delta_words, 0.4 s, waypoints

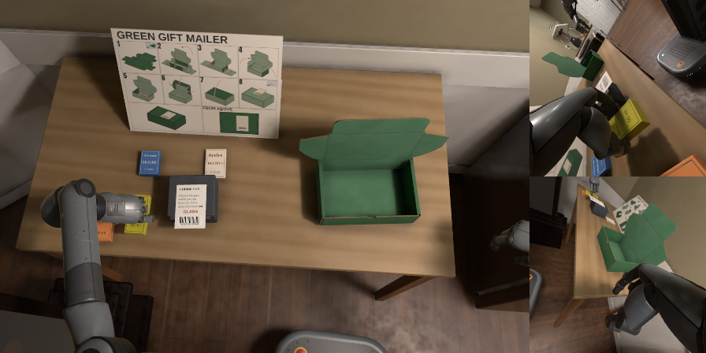R 534 1066 210, 0 100 -1, -75 1 66, 23, tips 17 19 124, 26 74 125, 6 44 74, -13 40 67. L -340 1148 327, 0 95 30, -100 0 2, 28, tips 16 -17 123, 26 -77 125, 6 -45 64, -13 -42 57. Base. Camera 1213, -1 94 35, 100 2 0

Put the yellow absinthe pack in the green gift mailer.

R right 1 down 1 near 1 tipaway 0 close 1t499499500i500500500m500500500r500500500 L right 76 up 63 away 8 tipaway 0 close 15t502487498i499513498m500500500r500501500 B500500500
